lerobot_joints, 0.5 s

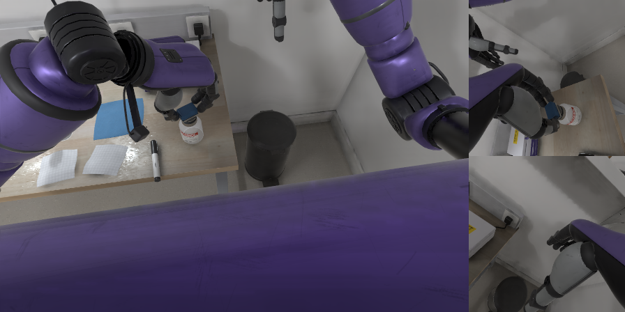R joints 57 18 -29 103 24 -108 33, 852 -233 227, 0 0 -100, 100 0 0, 168, tips 26 -18 216, 37 182 218, 7 183 219, -22 184 213, -49 181 180. L joints 51 23 -51 129 39 -93 6, 610 41 130, 26 13 -96, -45 89 0, 49, tips 26 -43 218, 42 -118 220, 11 -119 220, -17 -75 98, -39 -73 89. Torso joints 393. Camera 129 -11 663, 51 -8 -86, -15 -99 0
{"right_j1.pos": 57.4, "right_j2.pos": 17.7, "right_j3.pos": -28.6, "right_j4.pos": 103.5, "right_j5.pos": 23.6, "right_j6.pos": -107.6, "right_j7.pos": 32.6, "right_grip.pos": 100, "right_thumb_x.pos": 26.1, "right_thumb_y.pos": -18.5, "right_thumb_z.pos": 216.2, "right_index_x.pos": 36.9, "right_index_y.pos": 182.3, "right_index_z.pos": 218.3, "right_middle_x.pos": 6.9, "right_middle_y.pos": 183.1, "right_middle_z.pos": 219.3, "right_ring_x.pos": -21.9, "right_ring_y.pos": 183.8, "right_ring_z.pos": 212.8, "right_little_x.pos": -49.1, "right_little_y.pos": 180.7, "right_little_z.pos": 180.0, "left_j1.pos": 51.0, "left_j2.pos": 23.2, "left_j3.pos": -51.5, "left_j4.pos": 129.2, "left_j5.pos": 38.8, "left_j6.pos": -93.2, "left_j7.pos": 5.8, "left_grip.pos": 29, "left_thumb_x.pos": 26.5, "left_thumb_y.pos": -43.4, "left_thumb_z.pos": 218.0, "left_index_x.pos": 42.0, "left_index_y.pos": -118.1, "left_index_z.pos": 219.5, "left_middle_x.pos": 11.2, "left_middle_y.pos": -118.7, "left_middle_z.pos": 219.6, "left_ring_x.pos": -17.3, "left_ring_y.pos": -74.9, "left_ring_z.pos": 98.3, "left_little_x.pos": -38.6, "left_little_y.pos": -73.0, "left_little_z.pos": 89.0, "t1.pos": 392.9}

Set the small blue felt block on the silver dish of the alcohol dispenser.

{"right_j1.pos": 57.4, "right_j2.pos": 17.7, "right_j3.pos": -28.6, "right_j4.pos": 103.5, "right_j5.pos": 23.6, "right_j6.pos": -107.6, "right_j7.pos": 32.6, "right_grip.pos": 100, "right_thumb_x.pos": 26.1, "right_thumb_y.pos": -18.5, "right_thumb_z.pos": 216.2, "right_index_x.pos": 36.9, "right_index_y.pos": 182.3, "right_index_z.pos": 218.3, "right_middle_x.pos": 6.9, "right_middle_y.pos": 183.1, "right_middle_z.pos": 219.3, "right_ring_x.pos": -22.0, "right_ring_y.pos": 183.8, "right_ring_z.pos": 212.8, "right_little_x.pos": -49.1, "right_little_y.pos": 180.7, "right_little_z.pos": 180.0, "left_j1.pos": 50.9, "left_j2.pos": 23.2, "left_j3.pos": -51.5, "left_j4.pos": 129.2, "left_j5.pos": 38.8, "left_j6.pos": -93.1, "left_j7.pos": 5.8, "left_grip.pos": 38, "left_thumb_x.pos": 26.4, "left_thumb_y.pos": -36.7, "left_thumb_z.pos": 218.0, "left_index_x.pos": 41.9, "left_index_y.pos": -127.0, "left_index_z.pos": 219.5, "left_middle_x.pos": 11.2, "left_middle_y.pos": -126.6, "left_middle_z.pos": 219.7, "left_ring_x.pos": -17.2, "left_ring_y.pos": -72.5, "left_ring_z.pos": 106.3, "left_little_x.pos": -37.5, "left_little_y.pos": -69.0, "left_little_z.pos": 100.4, "t1.pos": 392.9}
